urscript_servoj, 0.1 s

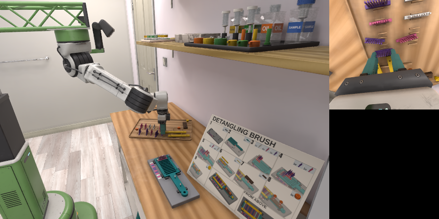R joints 56 71 -119 119 59 -75 99, 742 3 36, 0 0 -100, 45 90 0, 38. Torso joints 535. Base. Camera 412 -997 620, 30 87 -38, 94 -34 -4
servoj([0.9690, 1.2472, -2.0771, 2.0738, 1.0246, -1.3145, 1.7221])
rq_move(151)
set_torso([0.535])
set_base([0.000, 0.000, 0.0000])

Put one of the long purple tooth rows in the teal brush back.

servoj([0.9816, 1.2937, -2.0497, 2.1248, 1.0712, -1.3397, 1.7504])
rq_move(166)
set_torso([0.536])
set_base([0.000, 0.000, 0.0001])
